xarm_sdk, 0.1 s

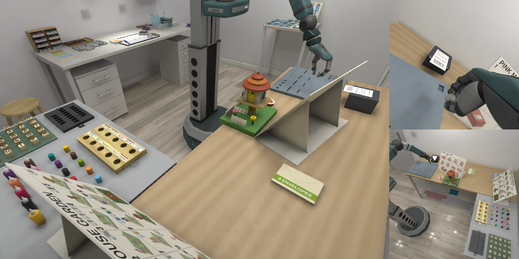R 732 -184 936, 0 0 -100, 96 -28 0, 15, tips 16 31 124, 24 61 125, 7 60 125. Base. Camera 877 -1315 1357, -50 60 -62, 78 63 -2
arm.set_servo_cartesian([731.9, -184.1, 936.2, 179.8, 0.0, 73.5])
arm.set_gripper_position(131)
arm.move_thumb(15.6, 31.2, 124.1)
arm.move_index(23.7, 61.4, 124.9)
arm.move_middle(6.7, 60.4, 125.4)
base.move(0.0, 0.0, 0.0)

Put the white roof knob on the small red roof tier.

arm.set_servo_cartesian([732.0, -184.1, 957.1, 179.8, 0.1, 73.5])
arm.set_gripper_position(0)
arm.move_thumb(15.5, 37.1, 122.5)
arm.move_index(23.5, 60.0, 124.8)
arm.move_middle(6.4, 57.0, 124.5)
